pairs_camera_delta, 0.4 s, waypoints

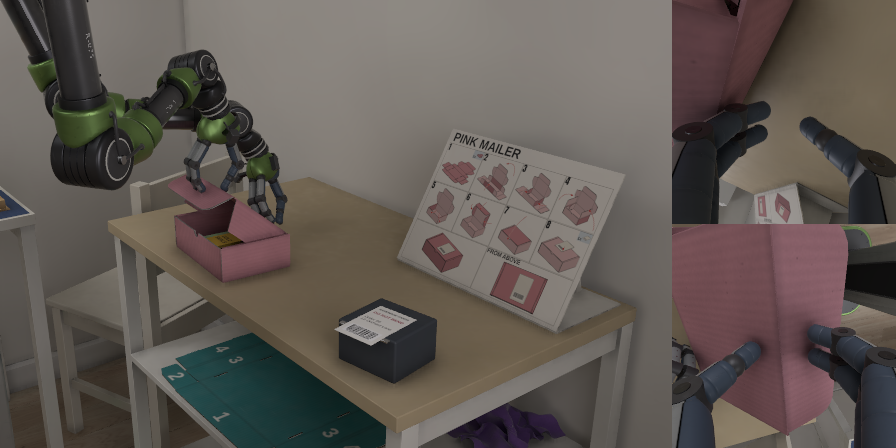R -253 -82 1683, -15 96 24, -80 2 -59, 40, tips 0 -29 145, 12 28 146, -12 28 147. L -142 -15 1846, 21 97 -9, 51 -3 86, 26, tips 0 22 146, 12 -20 147, -12 -21 147. Base. Camera 1481, 0 -94 -35

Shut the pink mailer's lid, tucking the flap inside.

R: position x=-3 y=+4 z=+2 rotation rx=+2.9 ry=+2.0 rz=-3.9 grip=-1 thumb thumb_x=+0 thumb_y=+0 thumb_z=+0 index index_x=+0 index_y=-1 index_z=+0 middle middle_x=+0 middle_y=-1 middle_z=+0 | L: position x=-1 y=+1 z=+1 rotation rx=+0.0 ry=+0.0 rz=+0.0 grip=+1 thumb thumb_x=+0 thumb_y=+0 thumb_z=+0 index index_x=+0 index_y=-1 index_z=+0 middle middle_x=+0 middle_y=+0 middle_z=+0 | base forward=+0 left=+0 turn_left=+0.0
